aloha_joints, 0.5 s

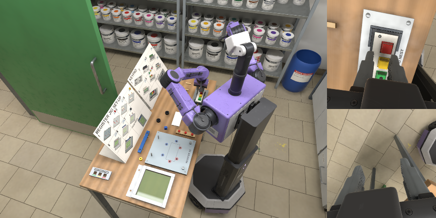R joints 131 13 -43 78 48 -69 73, 484 -565 132, 0 0 -100, -95 31 0, 62. L joints 112 -4 64 98 -59 -63 52, 377 -131 68, 9 -14 -99, -87 -49 0, 27. Torso joints 791. Base. Camera -355 818 1321, 49 -39 -78, -67 -75 -4
[1.960, -0.066, 1.124, 1.718, -1.023, -1.099, 0.904, 0.28, 2.281, 0.222, -0.746, 1.370, 0.835, -1.212, 1.280, 0.66, 0.791, 0.000, 0.000, 0.000]

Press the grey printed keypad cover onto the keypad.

[2.037, 0.457, 1.046, 2.113, -1.083, -1.137, 0.596, 0.36, 2.282, 0.221, -0.747, 1.371, 0.835, -1.212, 1.279, 0.66, 0.790, 0.000, 0.000, 0.000]
